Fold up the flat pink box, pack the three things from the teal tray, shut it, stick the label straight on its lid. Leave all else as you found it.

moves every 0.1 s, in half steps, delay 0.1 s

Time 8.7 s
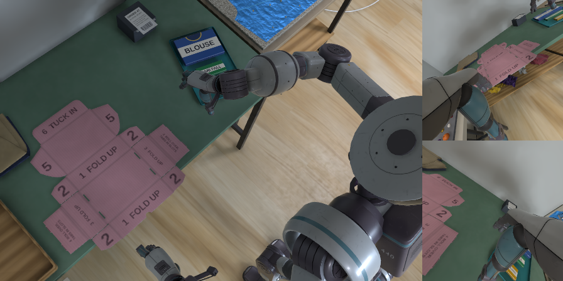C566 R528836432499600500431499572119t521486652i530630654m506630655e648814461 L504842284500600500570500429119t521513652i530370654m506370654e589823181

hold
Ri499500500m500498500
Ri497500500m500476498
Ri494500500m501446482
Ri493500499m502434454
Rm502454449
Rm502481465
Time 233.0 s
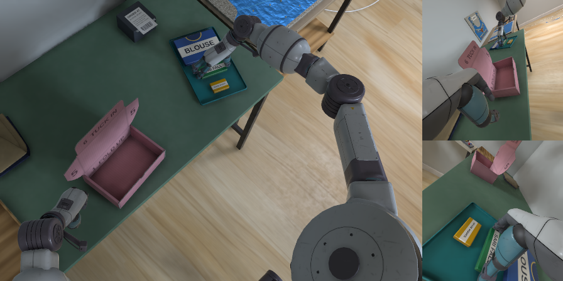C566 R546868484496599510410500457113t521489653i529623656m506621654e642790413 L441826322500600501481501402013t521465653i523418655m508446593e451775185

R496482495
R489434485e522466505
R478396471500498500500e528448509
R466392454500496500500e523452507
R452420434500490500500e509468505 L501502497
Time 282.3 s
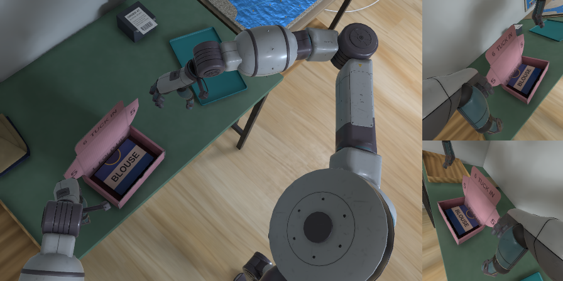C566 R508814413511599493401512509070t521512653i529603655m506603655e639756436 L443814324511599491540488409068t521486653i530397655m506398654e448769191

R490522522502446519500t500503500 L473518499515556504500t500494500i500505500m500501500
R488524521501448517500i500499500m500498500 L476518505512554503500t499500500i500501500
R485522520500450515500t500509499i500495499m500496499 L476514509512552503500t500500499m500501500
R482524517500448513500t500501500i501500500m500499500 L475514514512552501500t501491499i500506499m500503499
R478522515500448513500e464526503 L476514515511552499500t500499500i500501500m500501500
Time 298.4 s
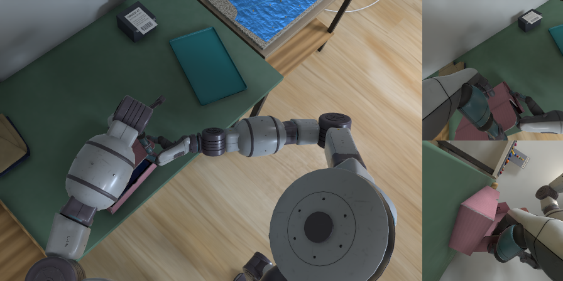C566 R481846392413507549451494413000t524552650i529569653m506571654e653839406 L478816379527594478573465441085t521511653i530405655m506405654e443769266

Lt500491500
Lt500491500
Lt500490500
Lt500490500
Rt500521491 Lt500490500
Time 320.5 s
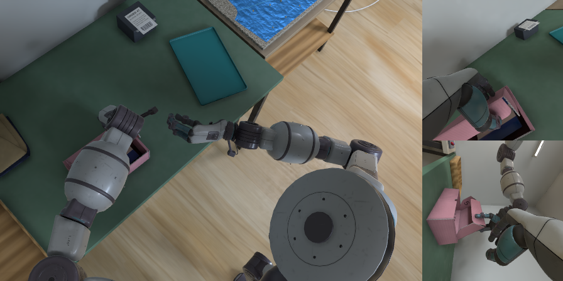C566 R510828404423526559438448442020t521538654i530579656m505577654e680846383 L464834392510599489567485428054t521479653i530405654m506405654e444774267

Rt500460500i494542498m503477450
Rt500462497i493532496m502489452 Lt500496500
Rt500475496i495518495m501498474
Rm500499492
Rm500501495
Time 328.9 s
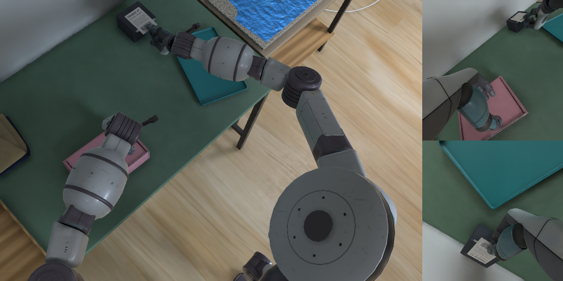C566 R483855516430509570507600494000t522550652i525566654m509555585e616805429 L466838384514597482559478422052t522479653i530406655m506406655e442776260

R519410456490500492500t501509497i502490496m500500496 L416490453513560499500t500491500i500505500m500506500e489500415
R507428429488500492500 L413492454513560499500t500497500i500504500m500504500e493504424
R494456401489502496500e519478507 L410498458511560499500t500501500i500501500m500501500
R489480386492502497500m500501499 L413498459511560499500t500497499i500504499m500502499
R487486381493502499500 L414492458513558499500t500498500i500501500m500501500
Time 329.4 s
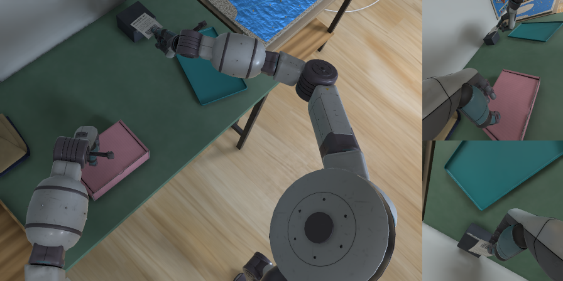C566 R487838498431519570512598485000t522550652i525566654m509555580e626798432 L443836372505599487507487401033t522469653i530416655m506416655e440777239

R486494374492502502500 L416496457513558499500t500497500i500502500m500502500
R485490372492502502500 L414494456512560501500t500493498i500504499m500503499
R485492372491502500500 L413496459512560501500t499500500i500499500m501500500
R485492372492502502500 L424496465509552500500i500498500m500499500
R485494372492502502500 L458498480504530500500t500503501
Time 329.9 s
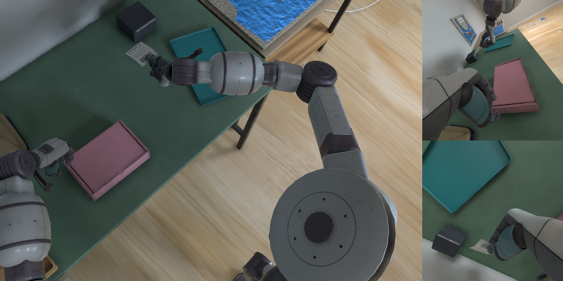C566 R484836464432524570511597478000t522550652i525566654m509556579e625800431 L419834361501600498453499412024t522464652i530420654m506418654e441782235

R485492372492502502500 L489498494501510502500
R487490372491502500500
R487490372491502500500
R485492372492502502500
R485494372492504502500e439518486
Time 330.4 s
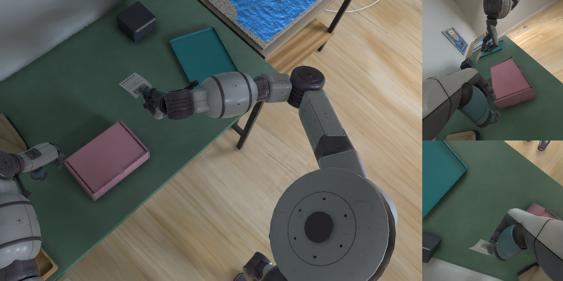C566 R481834430433528569510595471000t522550652i525566654m509556579e616806429 L413834358500600501442501419029t521467653i530417654m506417654e441783238

R485492372491504500500e431518484 Le498492501
R482490371491502500500
R477494374493502499500
R467502381493502499500
R447510399492502497500
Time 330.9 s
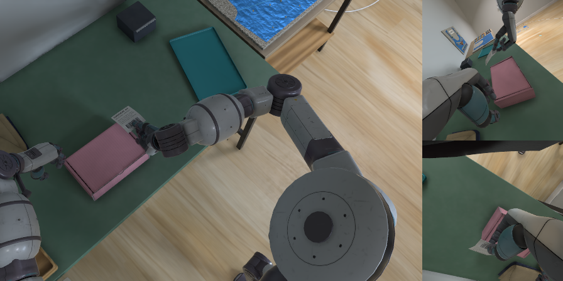C566 R477833395435533569509593463000t522551652i525566654m509556579e597812423 L413834358500600500442500419029t521467653i530417654m506417654e441782238

R429518418491500495500
R416524433493500494500
R424524449494500496500
R456512472497500497500
hold
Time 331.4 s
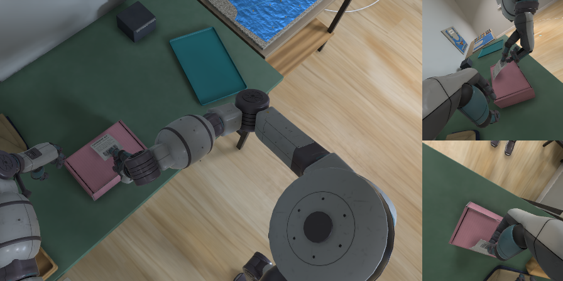C566 R458838373437540567512590457000t522551652i525566654m509556579e572817410 L413834358500600500442500419029t521467653i530417654m506417654e441782238

hold
hold
hold
hold
R499498498
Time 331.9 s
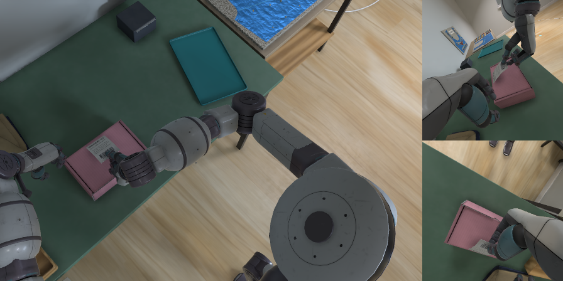C566 R457838373438541567512589457000t522551652i525566654m509556579e570817409 L414834358500600500442500419029t521467653i530417654m506417654e441782238

R501496497 L497500499
hold
hold
hold
R499516503496496495500 L527506529503502503500
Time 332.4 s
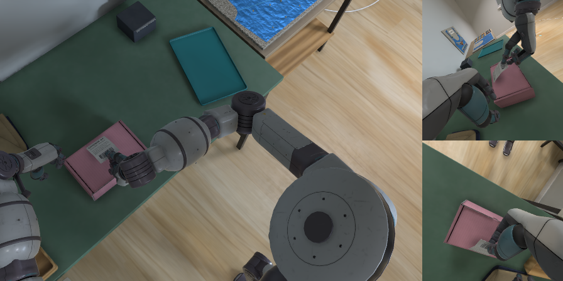C566 R457838372437541567512589457000t522551652i525566654m509556579e570817409 L413834358500600500442500419029t521467653i530417654m506417654e441782238

R500530504491494491500 L554510559509502505500
R503536503 L565512574512502508500e504514522
R506530499497500499500 L562510573512502508500e504510522
R505518496 L562512568511502506500e504514529
L560516563511502504500e505518531
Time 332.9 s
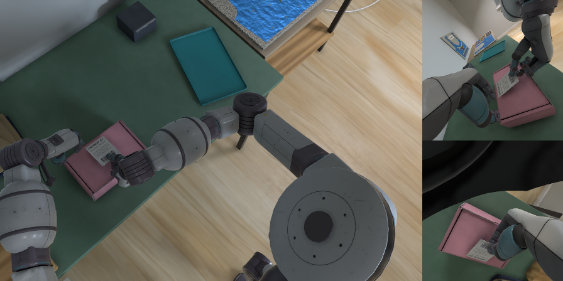C566 R458845372438546563517587453000t522551652i525566654m509556579e572819408 L427837375495599509440504420029t521467653i530417654m506417654e442785243

L555520558508502503500e507516530
R500500500 L549528550505500502500e507516530
L541532541
L532536531
L518538516
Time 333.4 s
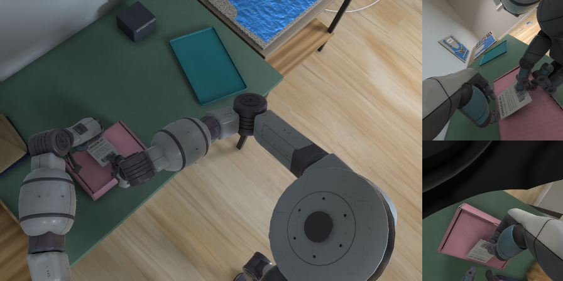C566 R458845372438546563517587454000t522551652i525566654m509556579e572819408 L440844389493599513440506420029t521467653i530417654m506417654e443789251

L506538504
L499534498
L500528500
L500518500
L500518500
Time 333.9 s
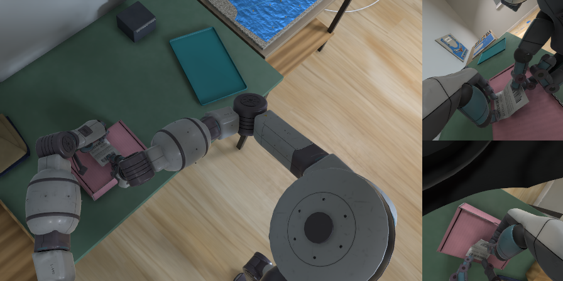C566 R457845372438546563517587454000t522551652i525567654m509556579e572819408 L442851390493599514440507420028t522466653i530417654m506417654e445794253

Rt502508498 Lt499502500
Lt499502501
Rt501506498i501492497
Rt500502499i500497499 Lt499502501
R500498500t500500499i500501500 Lt499503501
